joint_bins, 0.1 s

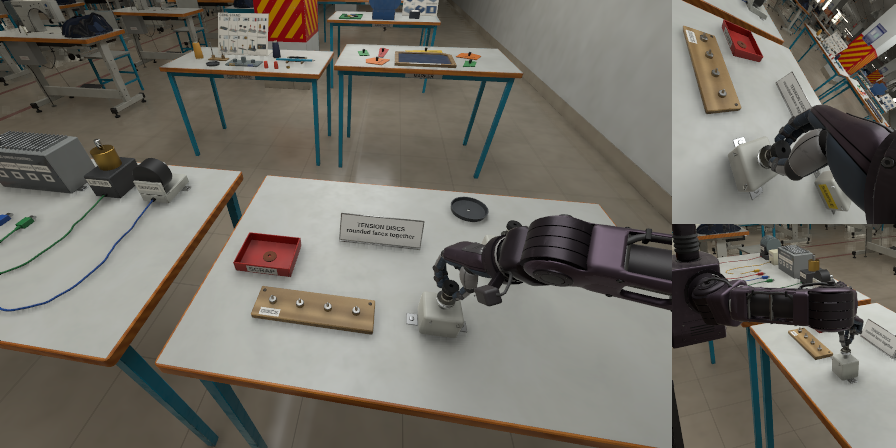R joints 108 62 -117 125 66 -47 43, 457 -161 116, -1 -1 -100, 86 50 -1, 19, tips 13 24 104, 20 54 105, 6 56 106, -8 34 52, -17 33 47. Torso joints 629. Base. Camera 134 5 537, 74 7 -67, 9 -100 0

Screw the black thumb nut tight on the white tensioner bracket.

124 117 132 134 115 96 180 12 128 128 128 128 128 128 128 128 128 128 128 128 128 128 127 129 128 128 128
